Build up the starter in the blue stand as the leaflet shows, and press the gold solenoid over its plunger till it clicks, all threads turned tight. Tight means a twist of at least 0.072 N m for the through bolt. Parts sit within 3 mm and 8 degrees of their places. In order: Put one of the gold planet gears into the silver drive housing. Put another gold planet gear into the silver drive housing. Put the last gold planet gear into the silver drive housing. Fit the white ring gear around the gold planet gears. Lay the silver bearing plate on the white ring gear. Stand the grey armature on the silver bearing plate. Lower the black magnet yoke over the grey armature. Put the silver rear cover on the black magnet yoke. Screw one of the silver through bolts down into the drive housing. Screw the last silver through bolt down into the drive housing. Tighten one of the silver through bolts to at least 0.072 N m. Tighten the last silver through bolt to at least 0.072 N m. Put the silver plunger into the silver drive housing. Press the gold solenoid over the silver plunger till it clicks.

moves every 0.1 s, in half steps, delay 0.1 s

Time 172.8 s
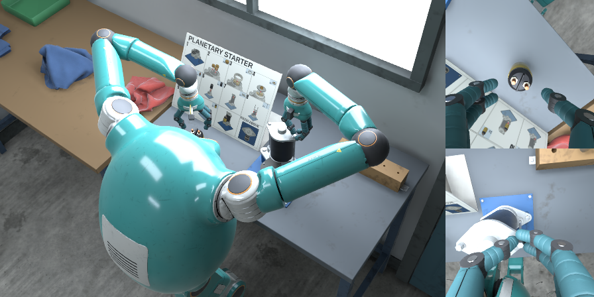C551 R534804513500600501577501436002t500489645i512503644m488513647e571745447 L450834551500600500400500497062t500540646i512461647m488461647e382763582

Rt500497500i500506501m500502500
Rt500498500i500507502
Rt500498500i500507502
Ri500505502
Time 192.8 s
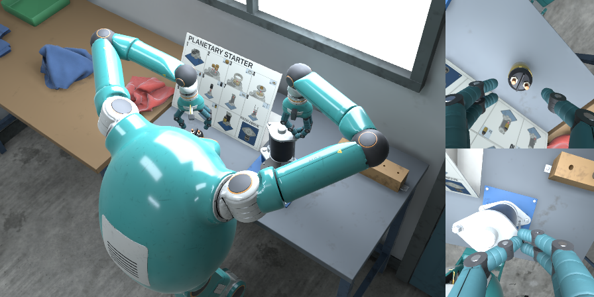C551 R534804513500600501589500455000t500495644i512505645m488508646e571747448 L450834551500600500400500497062t500540646i512461647m488461647e382763582

hold
hold
R500500500500500500500
hold
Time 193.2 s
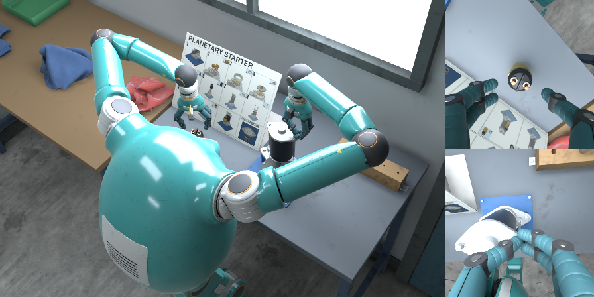C551 R534804513500600501578500437000t500495644i512505645m488509646e571746448 L450834550500600500400500497062t500540646i512461647m488461647e382763582

hold
hold
R500500500500500500500
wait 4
R498502501t500501500i500501500m500499499
R498504501500498500500t500495501i500505501m500502500
R497504500t500490502i500508502m500506501
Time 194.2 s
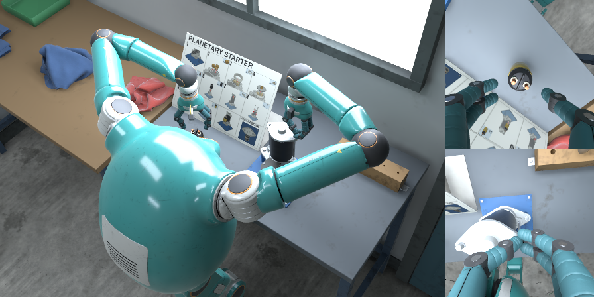C551 R535804513501600501578500437000t500496644i512506645m488508646e571746448 L450834551500600500400500497062t500540646i512461647m488461647e382763582

R497504500t500489501i500508501m500506501
Rt500491501m500506501
Rt500496500
Rm500501500
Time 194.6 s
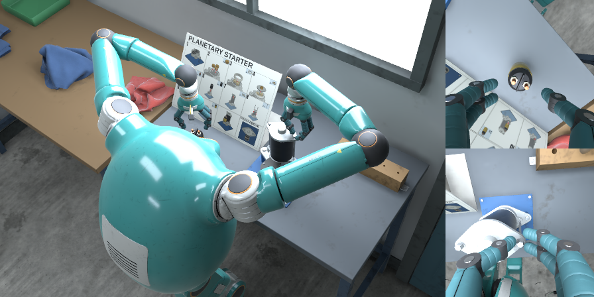C551 R534804513501600500578500438012t500485645i512513646m488514647e571747448 L449834551500600500400500497062t500540646i512461647m488461647e382763582

hold
R498500501500468500500
R497500502500422500500
R497500502500392500500
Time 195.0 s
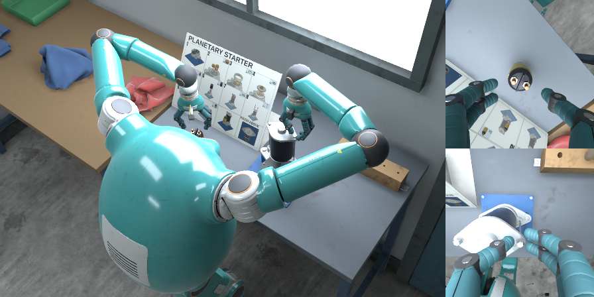C551 R534804513501600501588500452014t500484645i512515646m488515647e571747448 L449834551500600500400500497062t500540646i512461647m488461647e382763582

R496500501500382500500
R494500499500380500500e502510503
R493500498500380500500
R495500496500380500500
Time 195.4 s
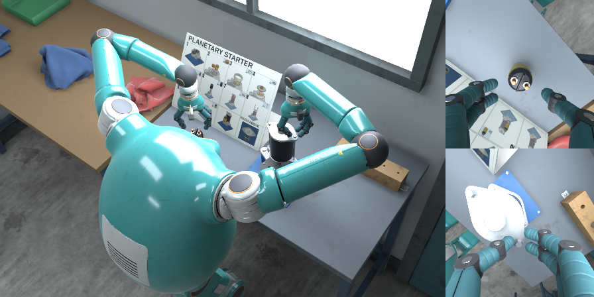C551 R533804513501600501593499536014t500484645i512515646m488515647e572750449 L450834550500600500400500497062t500540646i512461647m488461647e382763582

R495500496500380500500
R496500495500380500500e502510499
R498502494500380500500
R501500494500382500500
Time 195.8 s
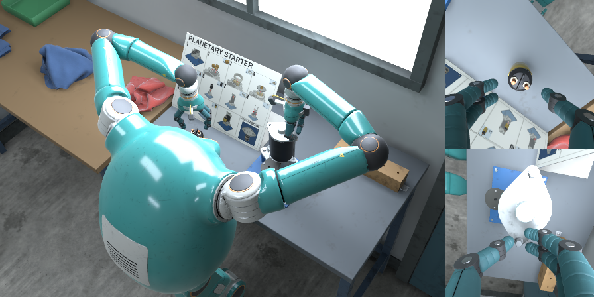C551 R532804512500600501531499595014t500484645i512515646m488515647e572753449 L450834551500600500400500497062t500540646i512461647m488461647e382763582

R501502494500380500500
R502500496500380500500e503508498
R502500496500380500500
R504500495500382500500
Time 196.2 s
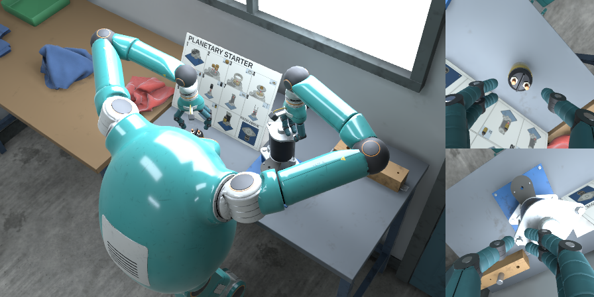C551 R532804511500600501446499584014t500484645i512515646m488515647e573755449 L450834550500600500400500497062t500540646i512461647m488461647e382763582

R505500496500380500500
R506500498500380500500
R504500499500380500500e502508499
R506500501502382499500
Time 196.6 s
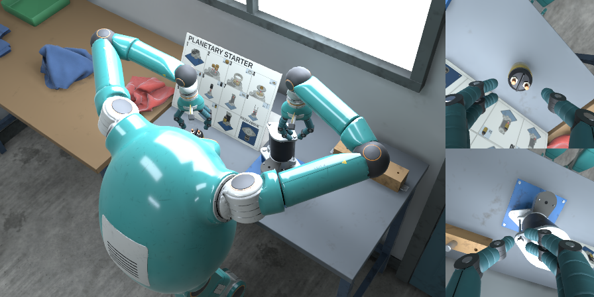C551 R533804511500600501401500512014t500484645i512515646m488515647e574759448 L450834551500600500400500497062t500540646i512461647m488461647e382763582

R506500501502382499500m500499500
R507502502500380500500t500504500i500496500m500495500
R505500504500380500500
R504500505499380498500t500504500i500496500m500495500e499508506
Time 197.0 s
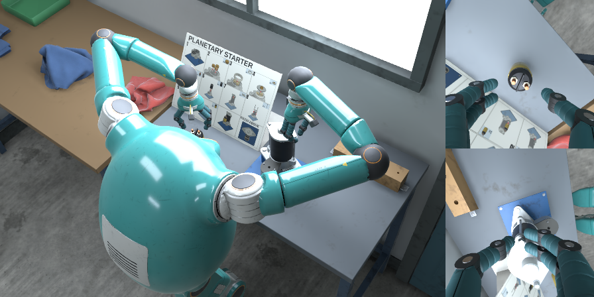C551 R534804511500600501428500431011t500485645i512513646m488513647e574761448 L449834550500600500400500497062t500540646i512461647m488461647e382763582

R502500506502380499500t500504500i500495500m500500499
R502502506502380499500t500504500
R501504504500382500500t500504500i500495500
R501500504500412500500t500504500i500495500
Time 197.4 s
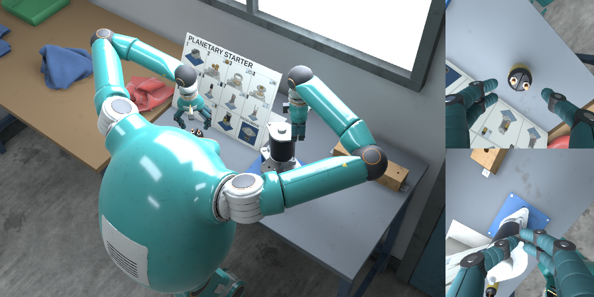C551 R535804512500600501509501400003t500490645i512508646m488513646e574764450 L449834550500600500400500497062t500540646i512461647m488461647e382763582

R500500503500458500500t500502499i500499499m500498500
R499500498500520500500t500505497i500497498m500495499
R499500496500578500500t500504498i500499499e501486492
R501500494500610500500t500503499
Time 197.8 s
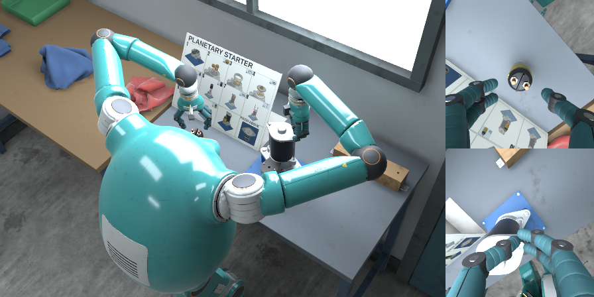C551 R535804512500600501521501402000t500493644i512505645m488512646e574765451 L449834551500600500400500497062t500540646i512461647m488461647e382763582

R498502494500618500500
R496502495500620500500i500499499
R495502496500620500500m500495498
R495502496498618501500e499484496
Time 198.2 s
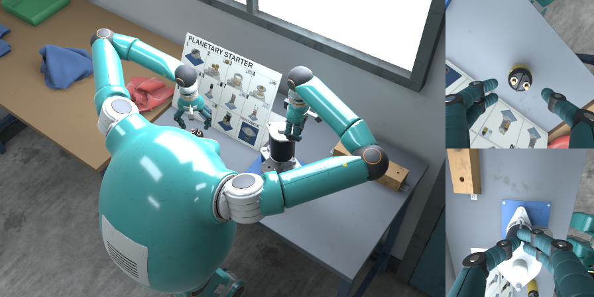C551 R535804511501600501439501421000t500493645i512504645m488512646e574762449 L450834550500600500400500497062t500540646i512461647m488461647e382763582

R493502498498620501500i500499500
R494502499500620500500t500503499m500496499
R493502500500620500500m500498500
R493502500500620500500
